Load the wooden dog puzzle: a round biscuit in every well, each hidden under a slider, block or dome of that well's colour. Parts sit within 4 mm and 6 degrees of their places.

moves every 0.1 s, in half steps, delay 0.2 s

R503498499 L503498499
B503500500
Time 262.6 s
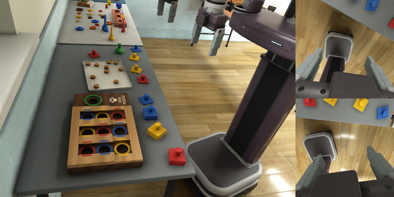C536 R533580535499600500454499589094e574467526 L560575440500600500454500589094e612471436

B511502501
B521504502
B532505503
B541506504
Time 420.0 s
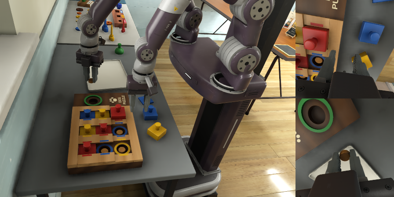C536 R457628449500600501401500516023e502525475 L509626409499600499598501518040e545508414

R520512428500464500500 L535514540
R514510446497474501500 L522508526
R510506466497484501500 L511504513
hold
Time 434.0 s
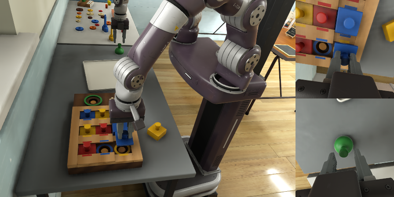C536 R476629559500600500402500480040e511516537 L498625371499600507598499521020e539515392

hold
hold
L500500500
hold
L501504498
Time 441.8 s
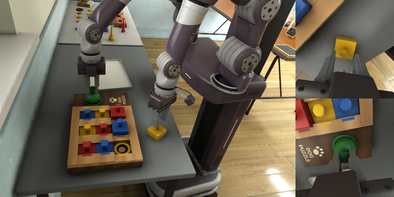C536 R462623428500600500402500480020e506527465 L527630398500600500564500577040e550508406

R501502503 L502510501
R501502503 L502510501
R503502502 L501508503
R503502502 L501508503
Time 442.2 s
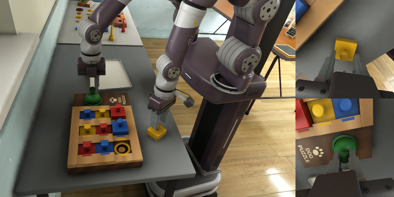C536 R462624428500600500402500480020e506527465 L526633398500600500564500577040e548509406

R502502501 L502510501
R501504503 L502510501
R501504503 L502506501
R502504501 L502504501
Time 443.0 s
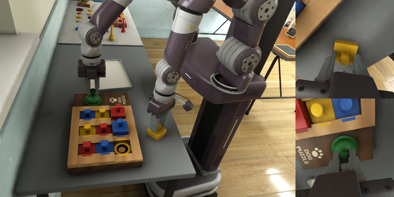C536 R463626428500600500402500480020e506528464 L527636398500600500564500577040e545512405

hold
L502500501
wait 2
R501496503 L502498501
R501490503 L502494501
R501476503 L500484500
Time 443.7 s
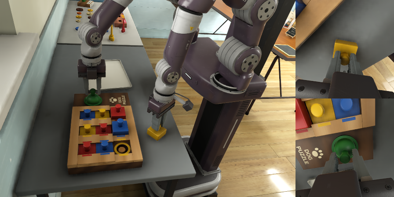C536 R463626428500600500402500480033e506528464 L526636398500600500564500577020e545512405

R503462506 L498474499500502500500
R510450522 L491462492500508500500
R518444540 L480454482502514501500
R527448566 L469448469502522501500
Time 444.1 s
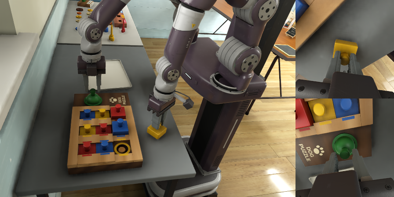C536 R463621428500600500402500480033e507525466 L526633398500600500564500577020e547510405

R536458587500500500540 L458446460502528501500
R540472596501500498540 L451450456502532504500
R542486597501500498540 L450456454502532504500
R542494600501500498521 L452466455502532501500
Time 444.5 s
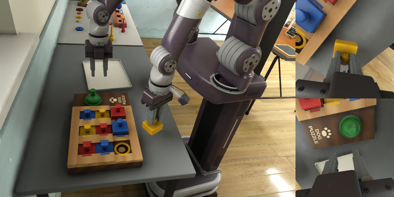C536 R468611441499600499402499480048e513513475 L520622391500600502575499566020e552505404

R542496600 L452480455502532501500
R542498600503500499500 L452502455502532504500
R543500598 L452520455502532505500
R540500592 L457530457501530503500
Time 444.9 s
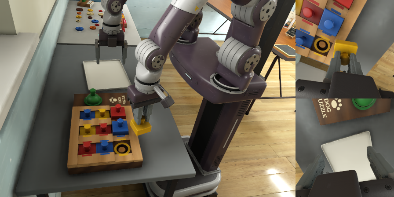C536 R477609462500600498402499480094e521504488 L509615381500600505589498545020e549506399

R534498579 L462530465501524503500
R523498552 L474522476501516503500
R514500528 L488512489499508502500
R506500513 L498506496499504502500
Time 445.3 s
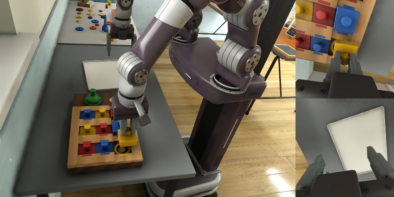C536 R485609481499600499402499480094e528499498 L499621371499600507597499524020e541513392

hold
L502498501
hold
hold
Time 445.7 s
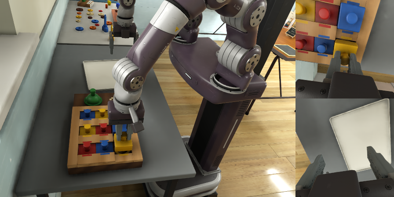C536 R486609485500600500402500480094e529499499 L497623370499600507598500520020e539515391

L502502501
L500506500
L500508500
L498508499
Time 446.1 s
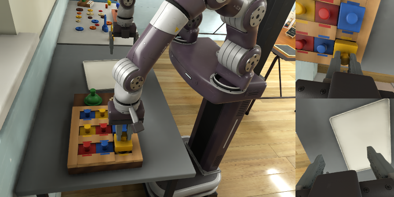C536 R486609485500600500402500480094e529499499 L497623370499600507598500520020e539516391

L499508497
L501508498
L502506501496500500500
L502506504491500500500
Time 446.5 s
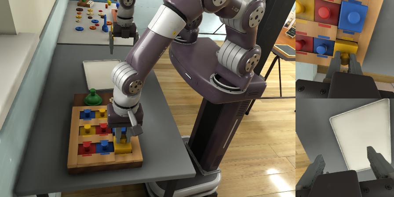C536 R486609485500600500402500480094e529499499 L497626369499600507598500520020e538517390

L502504505491500500500
L502502505492500498513
hold
L502500501
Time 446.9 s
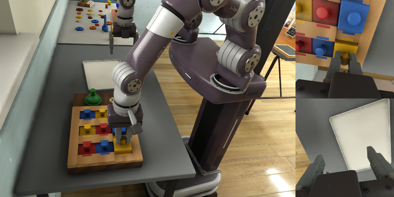C536 R486609485500600500402500480094e529499499 L497627370499600502598500520020e537518391

hold
hold
hold
L502494501
L502486501
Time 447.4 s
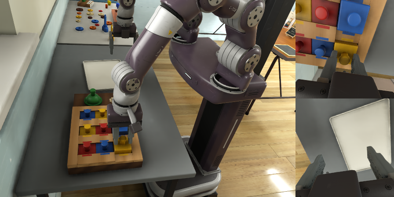C536 R486609485500600500402500480094e529499499 L497627370500600500598500520033e537518392

L502468504
L507452508
L522438526
L537434548500500500540
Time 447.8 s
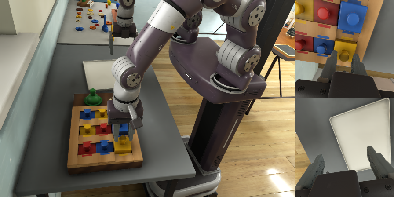C536 R486609485500600500402500480094e529499499 L497623370500600500598500520033e538516393

L550446565500500500540
L557462574500500500540
L558480576501500498540
R502498501 L554492572501500498540
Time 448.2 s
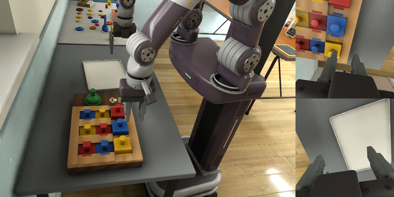C536 R486609485500600500402500480094e529499499 L506611381499600499598501520033e548505401

L543498554501500498540
L527500534503500499528
L513500517
L504500505
